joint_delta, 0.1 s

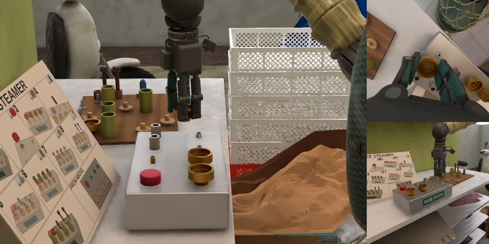R joints 143 40 53 127 -57 -72 -125, 541 -122 144, 0 -2 -100, -23 97 -2, 45. Torso joints 466. Camera 732 1112 581, -14 -92 -35, -99 16 -2

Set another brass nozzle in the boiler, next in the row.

R465452552495507515415492 T501
